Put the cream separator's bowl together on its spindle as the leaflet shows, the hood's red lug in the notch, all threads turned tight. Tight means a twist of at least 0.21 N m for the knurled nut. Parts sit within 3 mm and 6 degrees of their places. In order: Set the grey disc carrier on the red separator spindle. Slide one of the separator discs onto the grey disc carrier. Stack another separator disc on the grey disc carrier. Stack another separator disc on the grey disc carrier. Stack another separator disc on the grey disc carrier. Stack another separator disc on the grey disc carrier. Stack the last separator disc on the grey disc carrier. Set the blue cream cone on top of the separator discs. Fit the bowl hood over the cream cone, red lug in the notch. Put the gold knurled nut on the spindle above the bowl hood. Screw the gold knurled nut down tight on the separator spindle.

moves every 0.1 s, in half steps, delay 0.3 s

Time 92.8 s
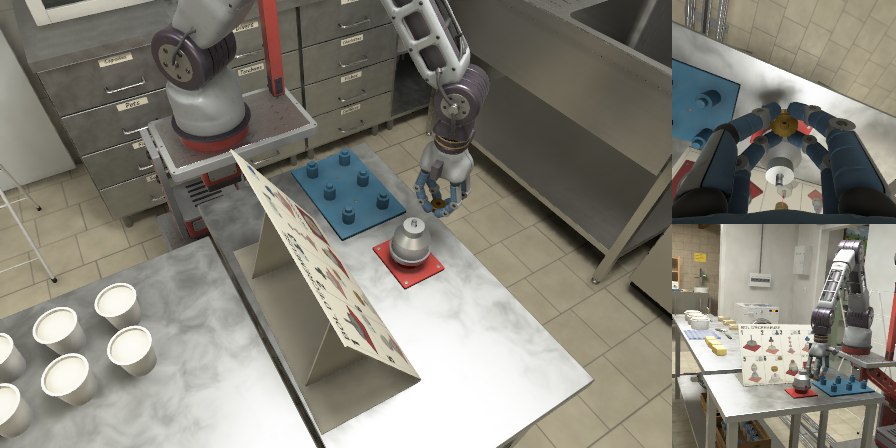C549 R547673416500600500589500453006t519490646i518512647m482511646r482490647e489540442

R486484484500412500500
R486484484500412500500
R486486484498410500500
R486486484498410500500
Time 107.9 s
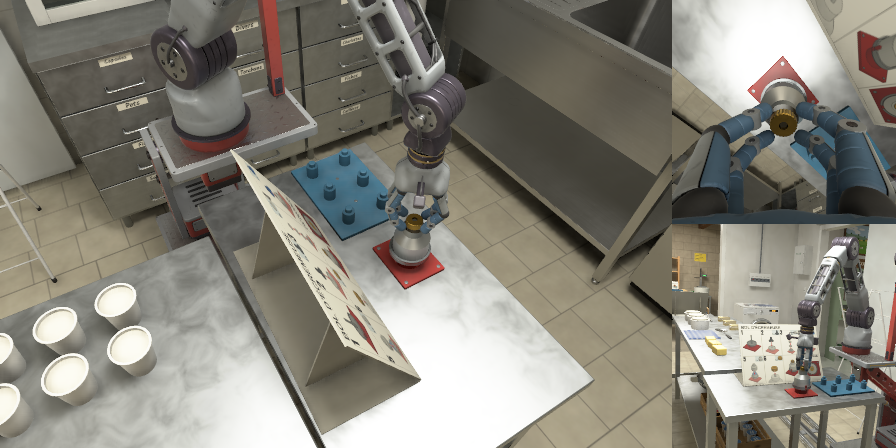C549 R534669402500600500400500500024t519480647i518520647m482520646r482480647e481536436

R500500498500372502500
R500500498500372500500
R500500500500374500500
R500500500500374500500
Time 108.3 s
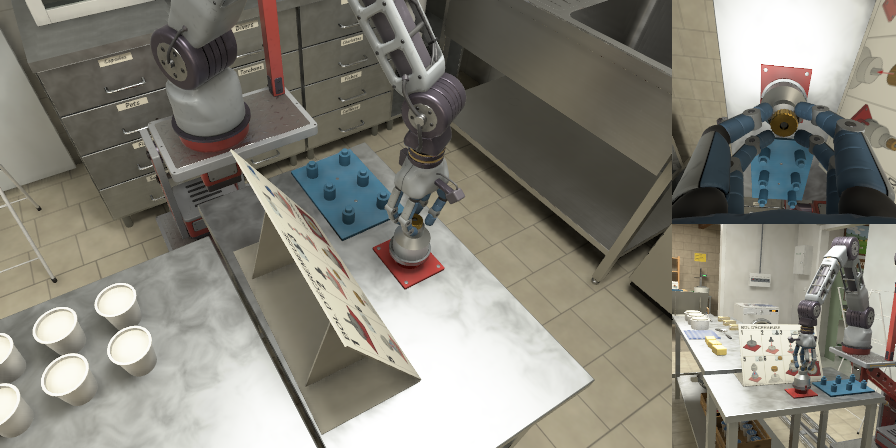C549 R534669401500600500427500432024t519480647i518520647m482520646r482480647e481536436

R500500502498374500500
R500500500498374500500
R500500500500374502500
R500500500500374502500
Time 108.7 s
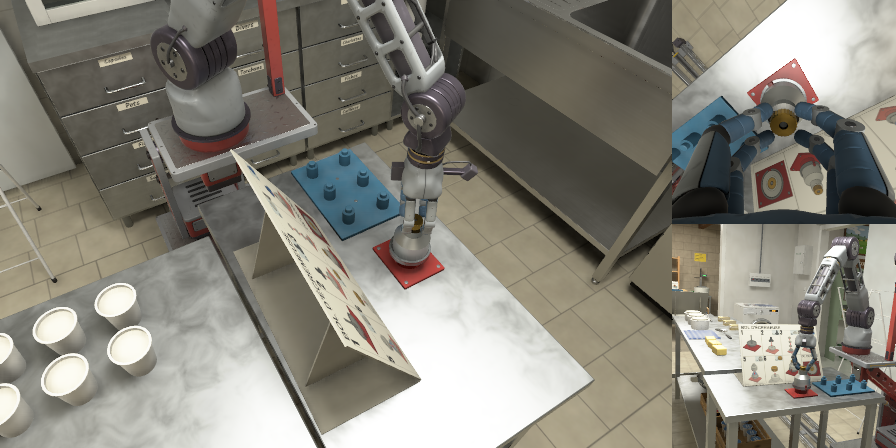C549 R534669401500600500518500402024t519480646i518520647m482520646r482480647e481536436

R500500500500372502500
R500498500500372500500
R500502500500374500500
R500500500500374500500
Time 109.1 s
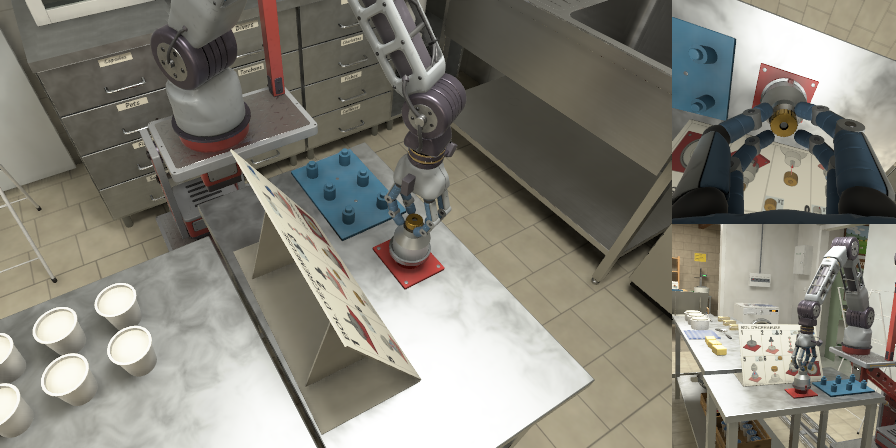C549 R534669402500600500582500442024t519480647i518520647m482520646r482480647e481536436

R500500500498374500500
R500500500498374500500
R500500500498374500500
R500500500500374502500
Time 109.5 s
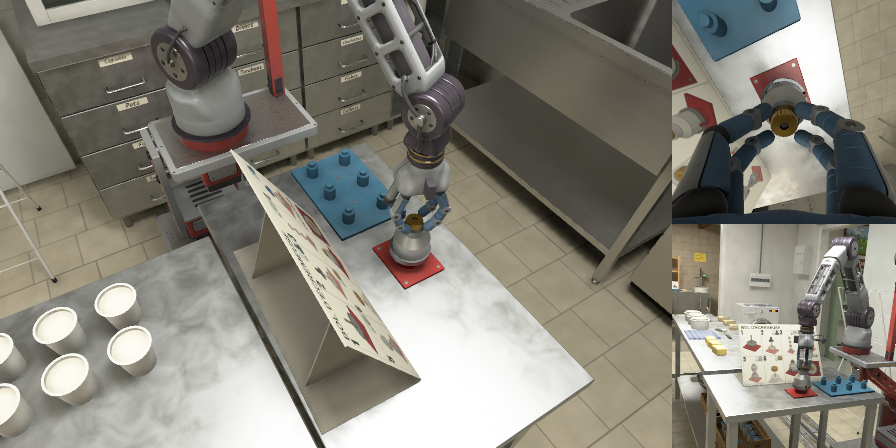C549 R534669401500600500593500538024t519480647i518520647m482520646r482480647e481536436

R500500500500374502500
R500500500500376502500
R500500500498398500500
R500500500498424500500
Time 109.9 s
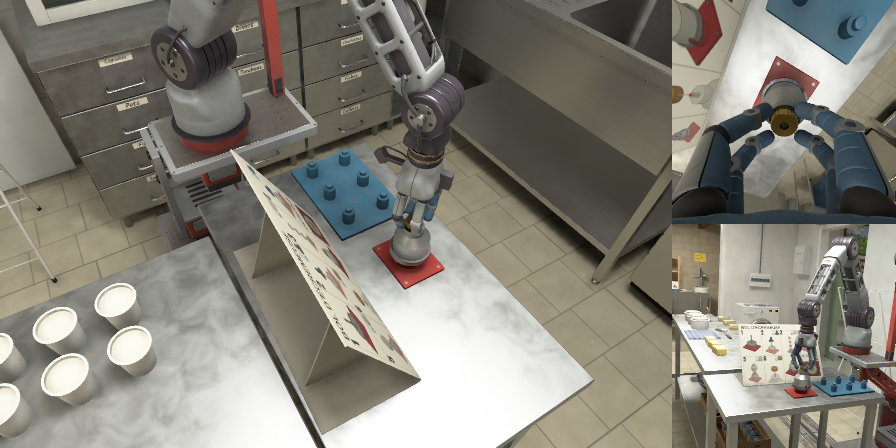C549 R534669401500600500529500596024t519480646i518520647m482520646r482480647e481536436

R500500500500458500500
hold
hold
hold
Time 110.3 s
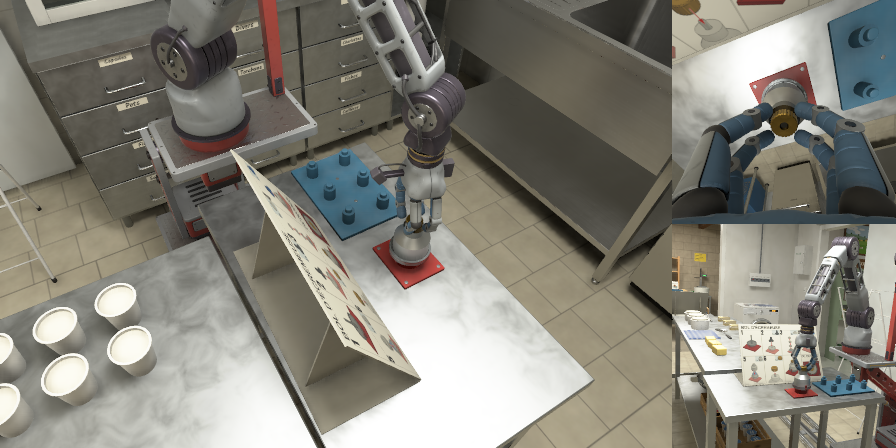C549 R534669401500600500474500597024t519480646i518520647m482520646r482480647e481536436

Rt500503500i500497500m500497500r500504500
Rt500505500i500495500m500495500r500506500
Ri500495500
R500500500500502500500t500505500i500495500m500495500r500506500
Rt500505500i500495500m500495500r500506500
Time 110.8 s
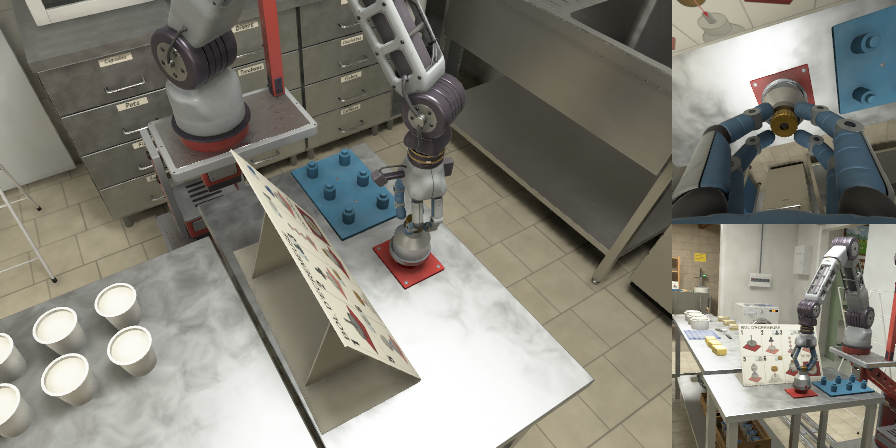C549 R534669401500600500473500596019t519483646i518518647m482518646r482483647e481536436

R500500500500502500500t500505500i500495500m500495500r500501499
R500500500500504500500t500502500i500495500m500500499r500500499
R500500500500512500500t500499500i500494500m500501500
R500500500500530500500i500493500
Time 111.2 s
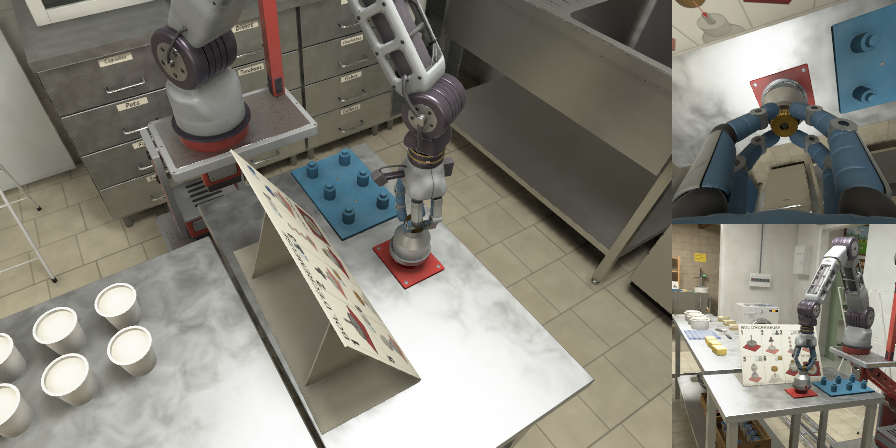C549 R534669401500600500474500597009t519488647i518513647m482513647r482487647e481536436

R500500500500552500500i500493499
R500500500500582500500t500504498i500494497m500495498r500505498
R502500500500610498500t500509497i500490494m500489496r500511496
R502500500500624498500t500512495i500485491m500484493r500516493
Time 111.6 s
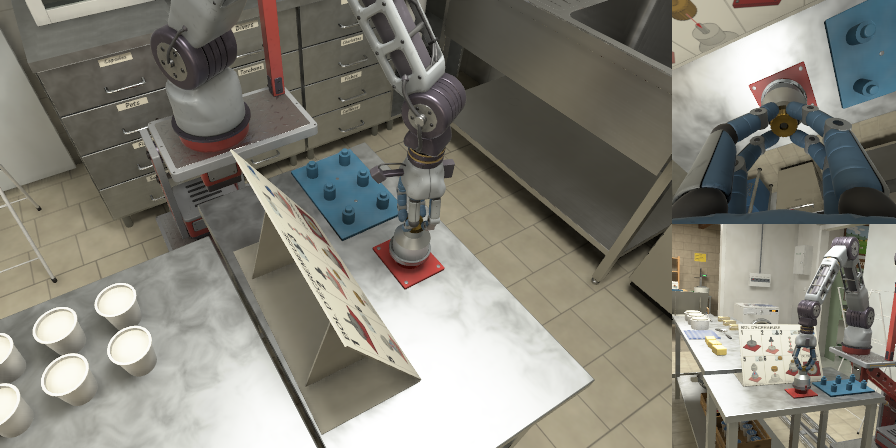C549 R534669402500600500494500600006t519487647i518509648m482515647r482486647e481536436

R502500498500628498500i500486493
R502500498500628500500
R502498498500628500500t499506497
R500498498502626498500
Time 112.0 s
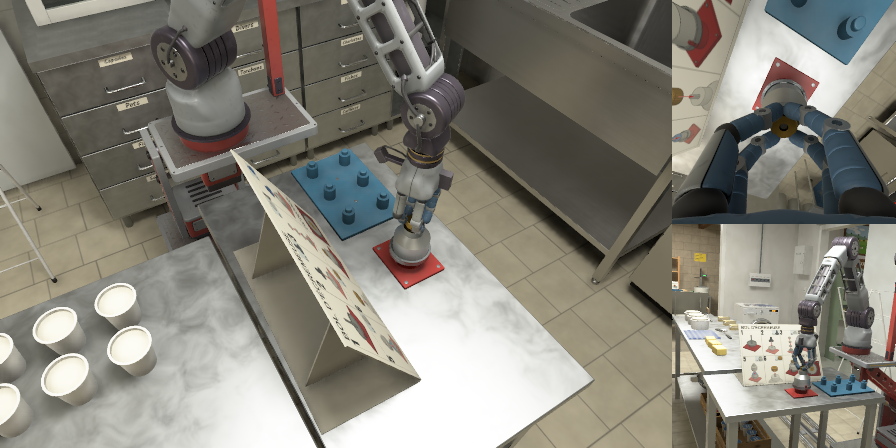C549 R534669402500600500560500580000t519493645i518507646m482513646r482488646e481536436

R500498498500626498500
R500498498500628500500
R500498498502628500500
R498498498502628498500
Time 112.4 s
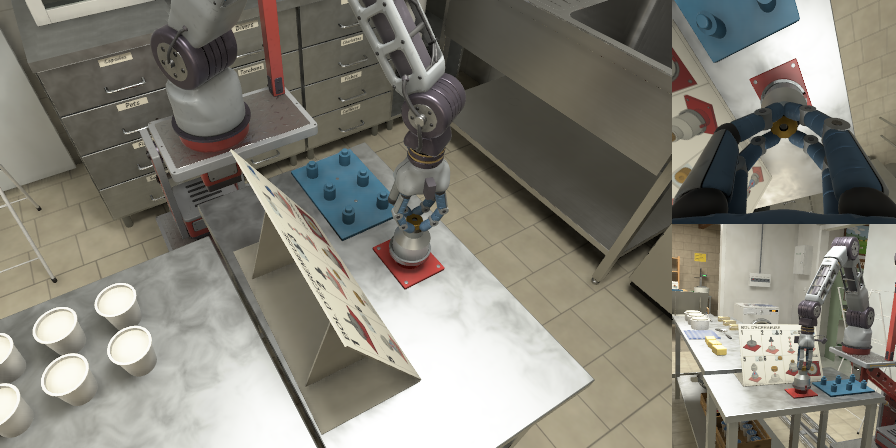C549 R534669402500600500600500505000t519494645i518507646m482513646r482488646e481536436

R498498498500628498500
R498498498500628500500
R498498498500628500500
R496498499502628500500
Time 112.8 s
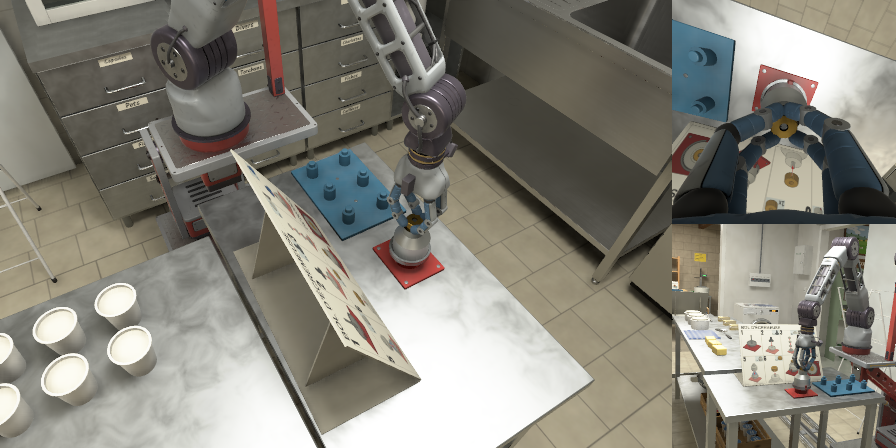C549 R534670402500600500566500425000t519493645i518507646m482513646r482488646e481536436

R496498501502626498500
R496498501500626500500
R496498501500628500500
R498498500500628500500
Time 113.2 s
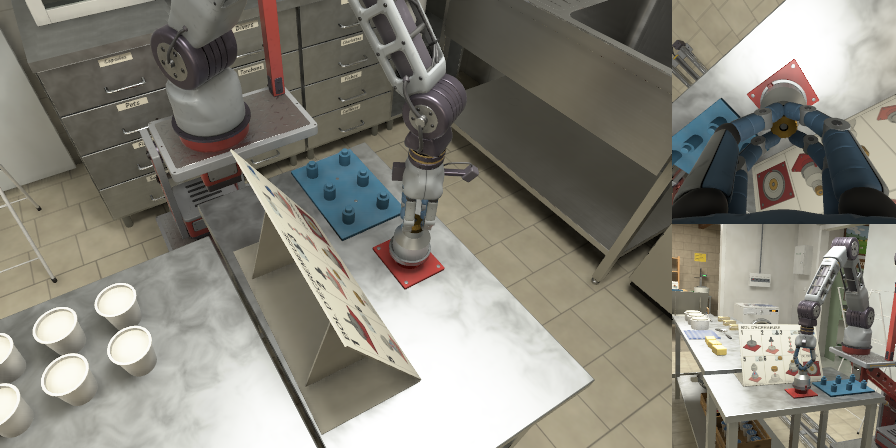C549 R534670401500600500483500401000t519493645i518507646m482512646r482488646e481537436

R498498502500628498500
R498498502500626500500
R498498502502622500500
R498498502500602500500
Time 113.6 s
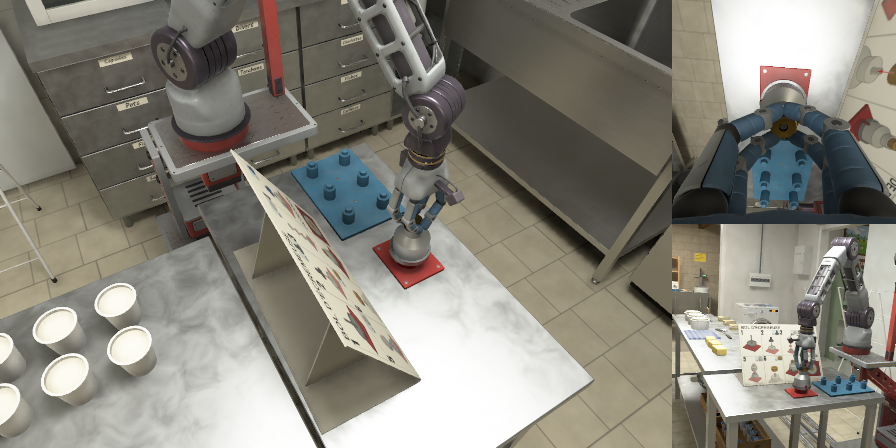C549 R534670401500600500413500451000t519493645i518507646m482512646r482488646e481537436

R500498502500576500500
R500498502500542500500
hold
hold
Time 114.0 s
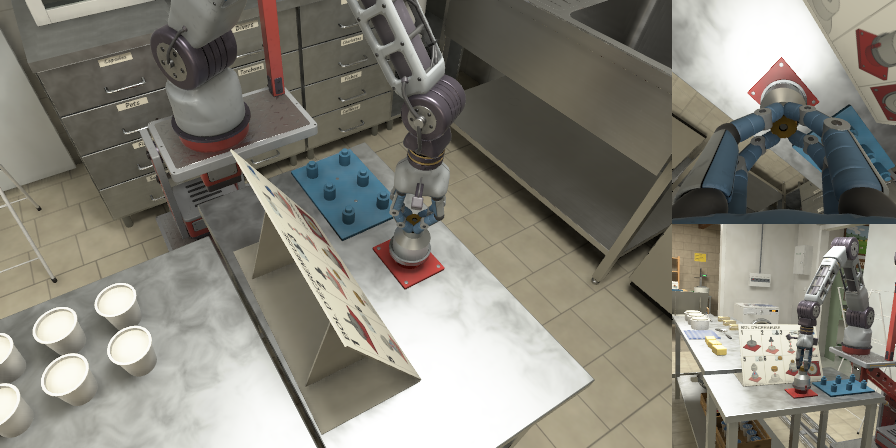C549 R534670401500600500405500531000t519493645i518507646m482512646r482488646e481537436

R500498502500500500500
Rr500514494
Rt500501499i500493496m500491496r500509496
R500498502500498500500t500493501i500504499m500500499r500500499
Rt499488502i500512501m500506501r500494501
R502498502500496500500t499488502i500513501m500507501r500494501
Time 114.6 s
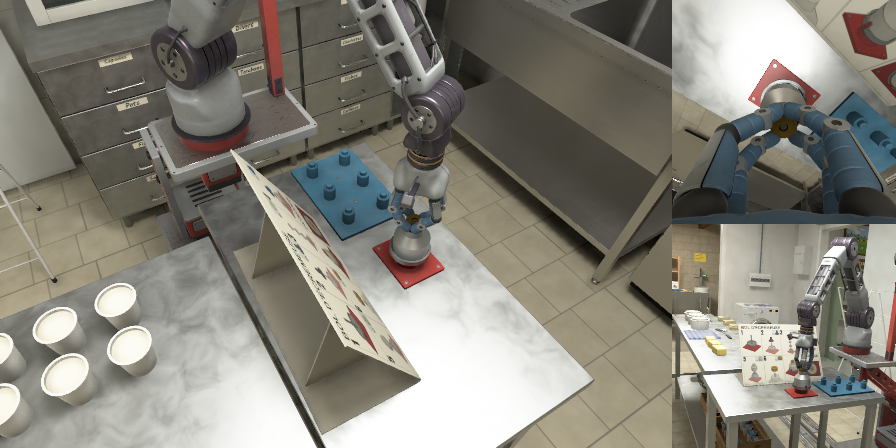C549 R534670401500600500408500538000t519493645i518507646m482512646r482488646e481536436

R502498502500494500500t499491501i500512501m500507501r500494501
R500500500500488500500t500497500i500505500m500503500r500497500
R500500500500470500500i500501500
R500500500500448500500t500501500i500499500
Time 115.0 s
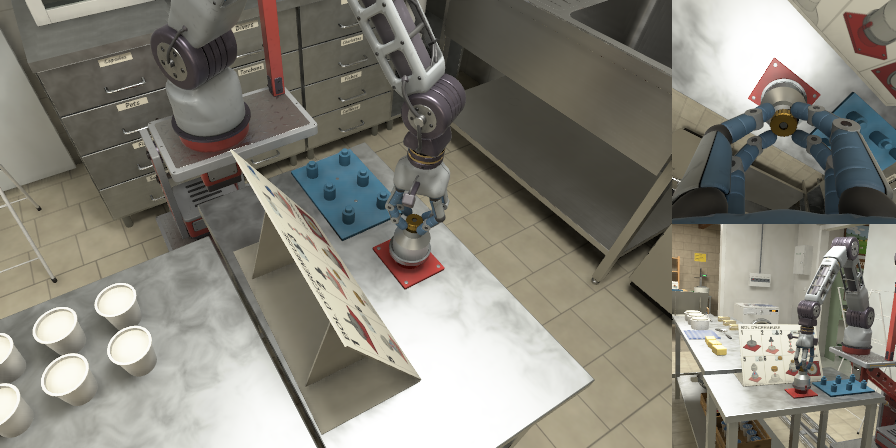C549 R534669402500600500407500536023t518480647i518519647m482519647r482481647e481536436

R500500500500416500500t500501500
R500500500498390500500
R500500500498376500500
R500500500500374500500
